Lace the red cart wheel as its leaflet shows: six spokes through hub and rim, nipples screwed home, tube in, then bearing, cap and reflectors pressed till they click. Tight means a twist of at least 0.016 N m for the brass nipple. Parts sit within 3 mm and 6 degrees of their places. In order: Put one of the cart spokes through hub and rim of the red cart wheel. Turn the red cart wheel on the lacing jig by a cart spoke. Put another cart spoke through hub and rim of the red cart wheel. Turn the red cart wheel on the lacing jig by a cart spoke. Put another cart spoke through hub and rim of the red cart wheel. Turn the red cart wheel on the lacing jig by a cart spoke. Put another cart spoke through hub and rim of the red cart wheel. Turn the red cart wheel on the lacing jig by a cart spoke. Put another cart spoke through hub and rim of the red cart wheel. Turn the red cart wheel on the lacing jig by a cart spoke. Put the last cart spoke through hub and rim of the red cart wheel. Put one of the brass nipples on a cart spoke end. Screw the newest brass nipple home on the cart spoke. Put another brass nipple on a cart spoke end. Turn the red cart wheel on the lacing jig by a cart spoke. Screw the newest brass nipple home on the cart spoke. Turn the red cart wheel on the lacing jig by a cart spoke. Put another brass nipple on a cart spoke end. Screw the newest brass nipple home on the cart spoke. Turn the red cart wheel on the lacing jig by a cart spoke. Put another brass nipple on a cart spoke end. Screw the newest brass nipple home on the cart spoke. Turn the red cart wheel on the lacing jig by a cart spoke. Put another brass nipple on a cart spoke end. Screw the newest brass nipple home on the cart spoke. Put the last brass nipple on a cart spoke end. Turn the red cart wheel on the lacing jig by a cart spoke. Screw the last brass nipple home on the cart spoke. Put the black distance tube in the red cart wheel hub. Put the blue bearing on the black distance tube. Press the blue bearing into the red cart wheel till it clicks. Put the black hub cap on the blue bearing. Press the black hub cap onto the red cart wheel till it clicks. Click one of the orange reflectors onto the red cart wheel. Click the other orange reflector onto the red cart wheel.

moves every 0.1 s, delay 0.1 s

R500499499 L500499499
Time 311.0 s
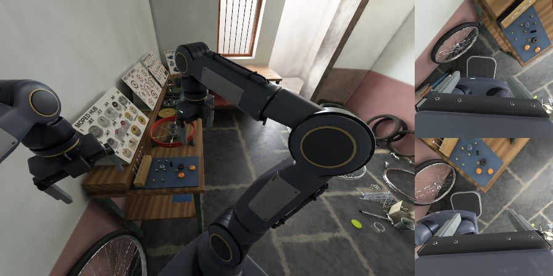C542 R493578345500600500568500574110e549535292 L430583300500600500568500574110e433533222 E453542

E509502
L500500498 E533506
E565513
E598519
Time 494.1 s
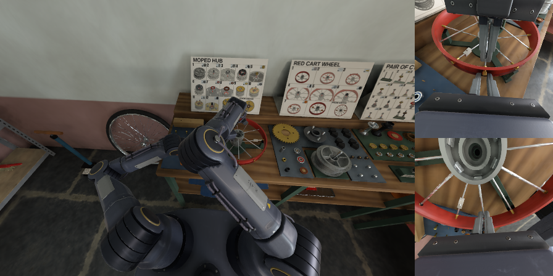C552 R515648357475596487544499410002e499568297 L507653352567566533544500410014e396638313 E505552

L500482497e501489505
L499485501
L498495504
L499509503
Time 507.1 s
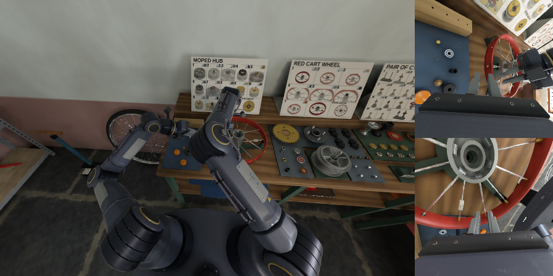C552 R517639363481593469524474406016e508570307 L485636369569566528568427504018e395640310 E505552

R505490526510529499500 L487500516471483490500e503496506
R504493525510531499500 L487501516470483492500e504494507
R504494525510532500500 L487504517469483493500e506494509
R505495526511531499500 L488506517469483494500e506492510
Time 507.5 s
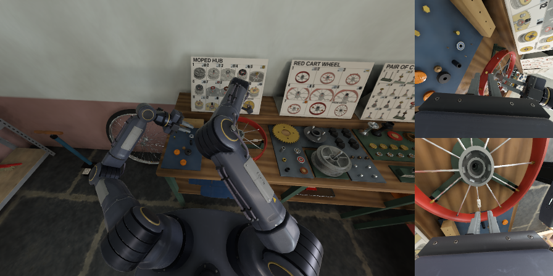C552 R518636373474596490484486402016e508568305 L480637376572567517553430548018e397638313 E505552

R504500525510529499500 L488508517469484494500e507492511
R502506522509526499500 L488507517468484494500e509492512
R501517514506516500500 L488507517469484495500e510493512
R499523506503507500500 L488508517469483495500e510494512
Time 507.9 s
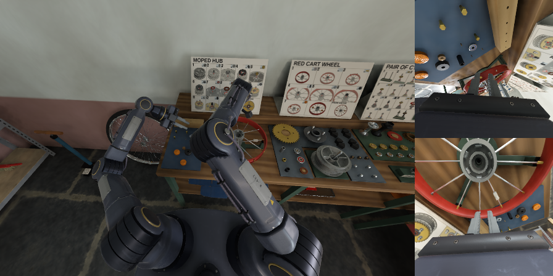C552 R519637384476596514447499415016e504571304 L474640384576564503531459586018e400635318 E505552

R500516501 L491512517470484495500e512498511
R500505499 L494518514473486495500
L502525508483491497500
L508527502
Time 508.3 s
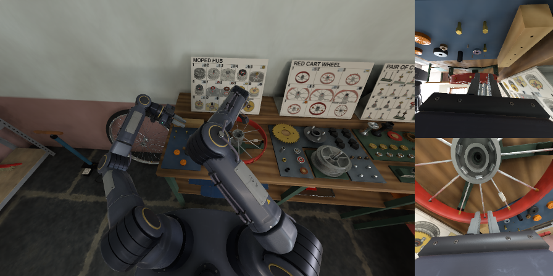C552 R519643385477596516444500417016e503573304 L470647390582558494509498600018e405636321 E505552

L508518499499499500500
hold
hold
hold
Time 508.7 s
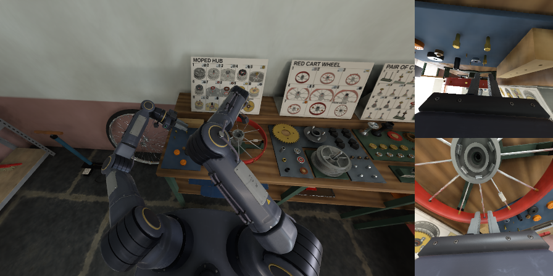C552 R519643385477596516444500417016e503573304 L472653391582557494507500600018e405638320 E505552

R500506500 L501508499e503506500
R499512501 L501517498e504511498
R498514502500499500500 L500518498e503510498
R498512501 L500513499e502506499
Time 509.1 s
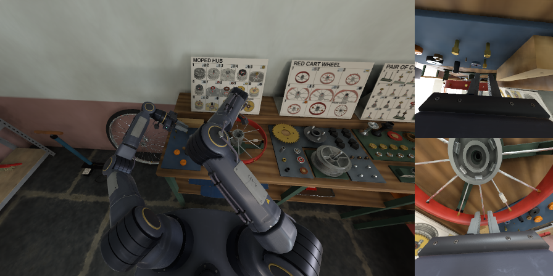C552 R518646385476596516444500417016e503575305 L472658390582557494507500600018e406641319 E505552

R499508500 L500506499e502504500
R500502499 L501501499e502501501
hold
R501499499500500500484 L501499499500500500482
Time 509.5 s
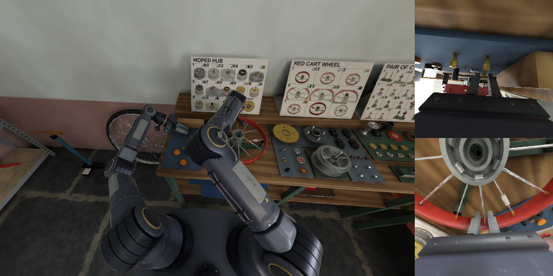C552 R518649386476596516445500417016e502576306 L472661391582557494507500600018e406642319 E505552

hold
hold
hold
hold
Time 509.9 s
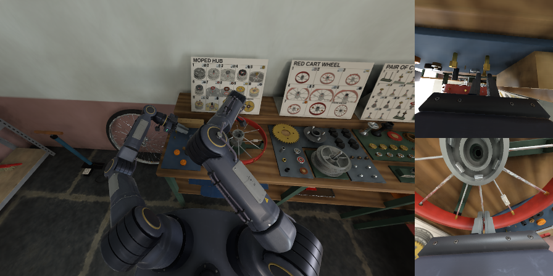C552 R518649386477596516445500417002e502576306 L472661391582557494507500600008e406642319 E505552

hold
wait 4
R496499493500492500500 L501490499
R492499486500485500500 L501480499502501500500
R490499482500483500500 L501466498511507500500
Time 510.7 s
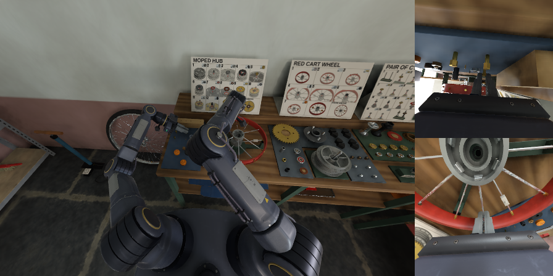C552 R516649383476596514453501412002e502575304 L472657390582557494508499600008e406640319 E505552

R491499481499482501500 L501456496520513500500e498483506
R492499480499481501500 L505459489526517500500e497490502
R493499480499481501500 L508470483529518500500e494497497
R494499479499481500500 L510481477531519500500e492505492
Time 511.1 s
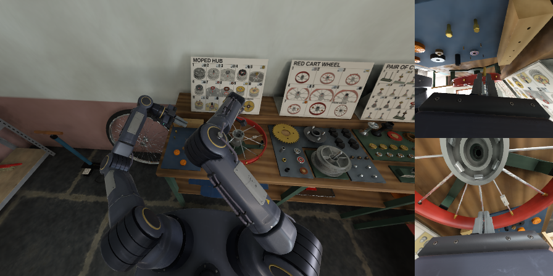C552 R513649376473596507478501403002e501572302 L474641387580559497530464588008e403635320 E505552

R495499479499481501500 L512489473531520500500e493511489
R497500479499482501500 L514494471530520500500e495515489
R498500478499481500500 L514496470531520500500e496516488
R500500479499481500500 L513499471531520501500e497516489
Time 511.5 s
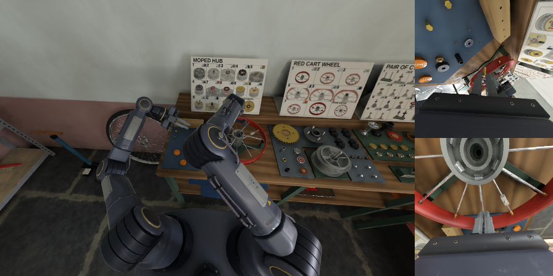C552 R513649370472596501500501400002e501569299 L478638376580560501550434556008e400641314 E505552

R501500479499482501500 L513501472530521501500e499515490
R502500479499482500500 L514504473530521502500e501516491
R503500478499481500500 L513505474530521502500e501515491
R505500479499481500500 L512508476530521503500e501515491
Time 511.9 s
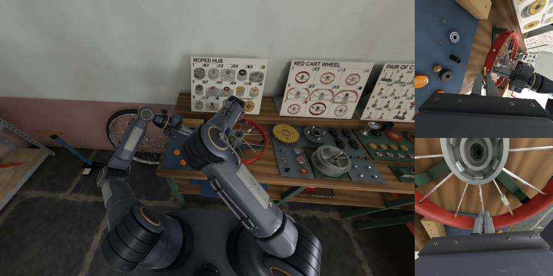C552 R514649362473596493529501404002e501567297 L485639364579561504561421498008e400648310 E505552

R507500480498482500500 L513510476531521504500e496508490
R505500487498489500500 L513511477530521504500e491502489
L512511477529521504500e493504489
R500499498499500501500 L512512478529521504500e490500488
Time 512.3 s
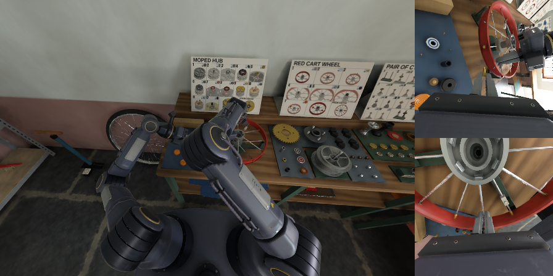C552 R516649357475596488544500410002e502565297 L490644354577563508556438445008e397651305 E505552

R499498499499501502500 L513512479529521504500e491500489
L515514485525518503500e493497493
R499499500500501500500 L517515493520514502500e497498498
L516511500512508502500e504501505
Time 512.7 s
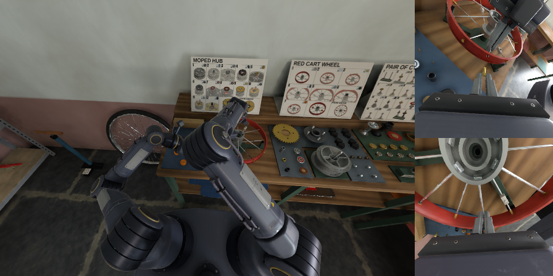C552 R515648357473596487543500410002e502565298 L495650348577563511541465416008e394650302 E505552

L514507503506504501500
L511502504
L509499503501500500500
L506498502
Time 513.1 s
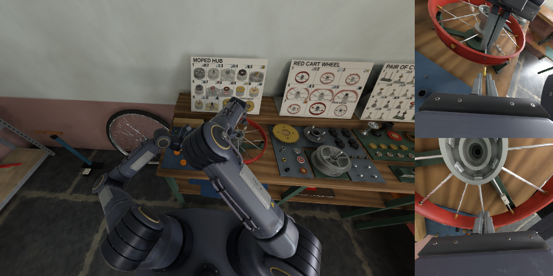C552 R515648358474596487542500409002e502565297 L501653350577563512536473411008e397650305 E505552

hold
hold
L500499499
hold
R499500499 L503499501500501500500
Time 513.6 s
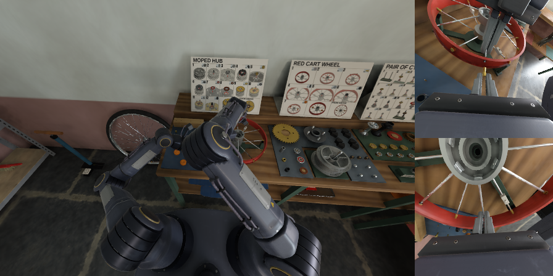C552 R515648358474596487542500409002e502565297 L501652350577563512536473411008e397650306 E505552

R499500499501500500500 L505498503500502500500
L505498502
R499500498 L505498501
L504499501
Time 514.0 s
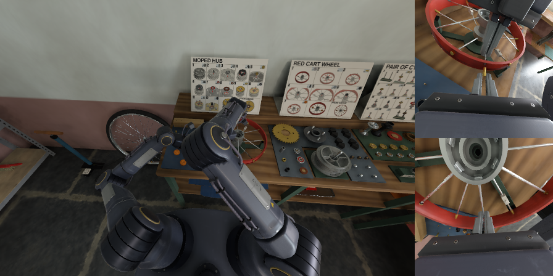C552 R515649358474596488542500409002e502565297 L504652352577563511535473410008e399649308 E505552

L504499501
L504498500
L504498500
L504498501
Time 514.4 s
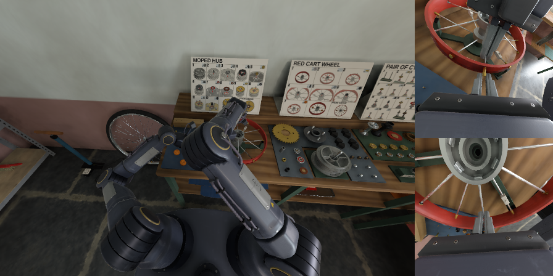C552 R515649358474596488542500409002e502565297 L505652352577563511535473410008e400649309 E505552

L505498501
L504498501
L504499501
L503499500
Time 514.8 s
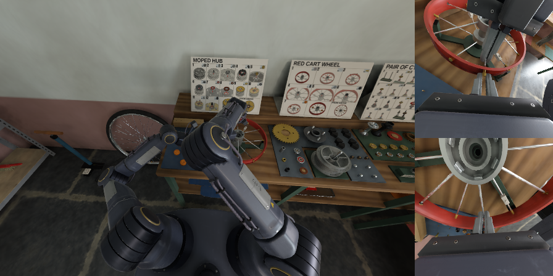C552 R515649358474596488542500409002e502565297 L507651353577563511535473410008e401648311 E505552

L503499500
hold
hold
L501499499500500500514
L501499498501499501505
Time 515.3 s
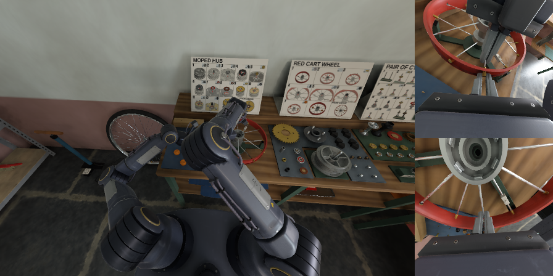C552 R515649358474596488542500409002e502565297 L507651353577563511535473410008e401648311 E505552

L501499498507498503500e499499500
L501500499513497506500
L501504498516496507496
L502506497516496507496e499499500
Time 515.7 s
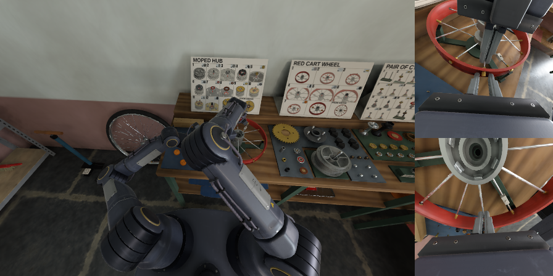C552 R515649358474596488542500409002e502565297 L507652353571566524540491409013e400646312 E505552

L501496497510497504500
L501484497
L498486502500500500496
L498496505
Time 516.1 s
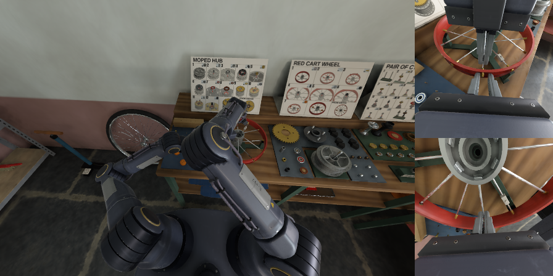C552 R515648358474596488543500409002e502565297 L507648353568566532543500409014e399643313 E505552

L499509504
L501517500e501512493
L502512496e502510495
L503502493e502504499
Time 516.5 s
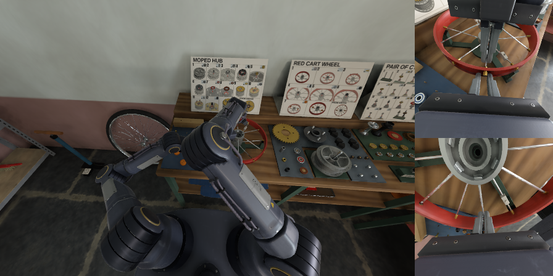C552 R515648358474596488542500409002e502565297 L507653353568566531542499409014e400646311 E505552

L502490494500500500503e502496504
L501482498
L500485501
L498495504501500500496
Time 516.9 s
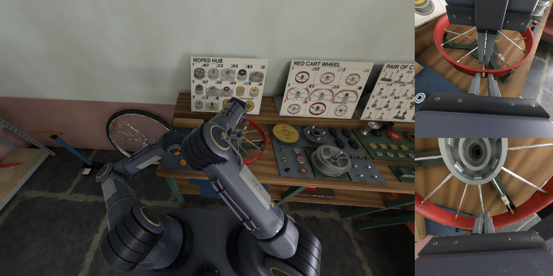C552 R515649358474596488543500409002e502565297 L507649353568566532542499409017e400643313 E505552

L498508504
L501517501
L503513496500500500505
L503503493
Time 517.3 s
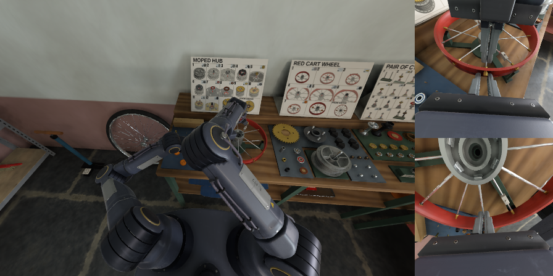C552 R515649358474596488542500409002e502565297 L507653354568566532542500409012e399646311 E505552

L502490494e503496505
L501482496e503491508
L499485500e501492505
L498494504e500497501
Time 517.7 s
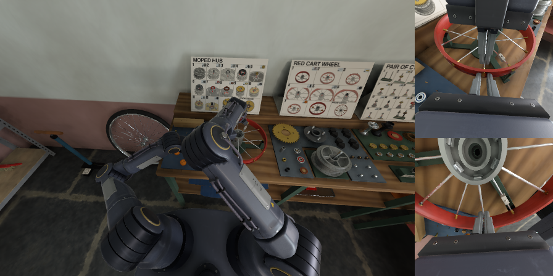C552 R515649358474596488543500410002e502565297 L506648353568566532543500410012e400643313 E505552

L499508504e501505497
L502516500e501511494
L503513497e502509496
L503503494e502503499
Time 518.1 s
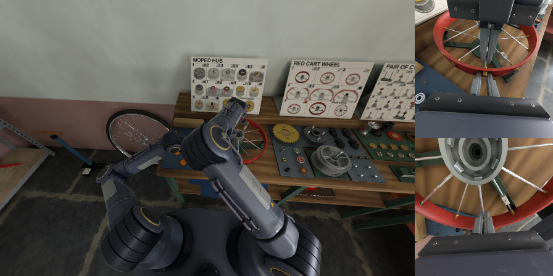C552 R515648358474596488543500410002e502565297 L507653353568566532542500409012e400646311 E505552

L502490494e501495504
L500482496e501488507
L499485500e500490506
L498496504e500497501
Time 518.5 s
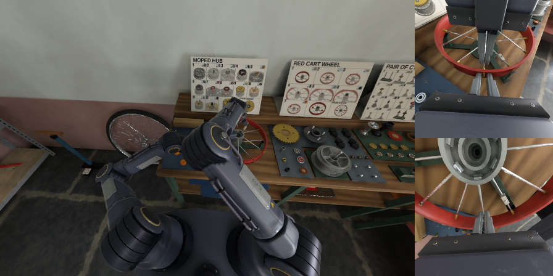C552 R515648358474596488543500410002e502565297 L507648353568566532543500410012e400643313 E505552

L499508504e500506496
L501516501e501511494
L503513497e502509496
L503503493e502503499
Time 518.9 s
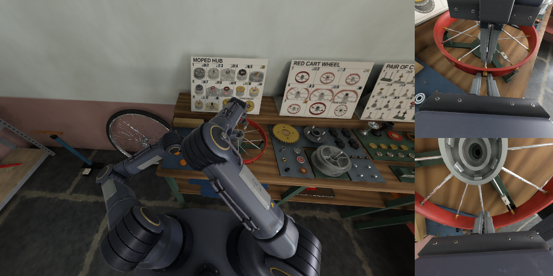C552 R515648358474596488543500409002e502565297 L507653354568566532542500409012e400646311 E505552

L502490494e501495504
L500482497e501490507
L499485500
L499495503
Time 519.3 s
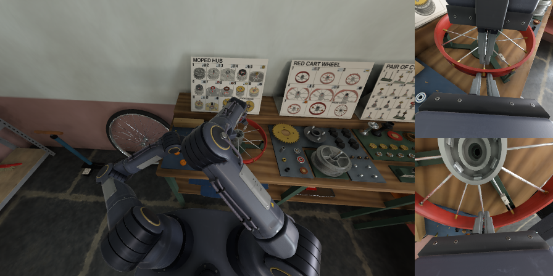C552 R515649357474596488543500410002e502565297 L507648353568566532543500410012e400644313 E505552

L499509504
L501516501
L502512497
L503503494
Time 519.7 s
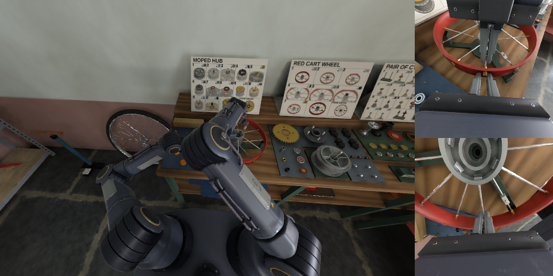C552 R515649358474596488543500409002e502565297 L507653354568566532542500409012e400646311 E505552

L502490494
L501482497e502490508
L500484500e502493506
L498495504e501498501
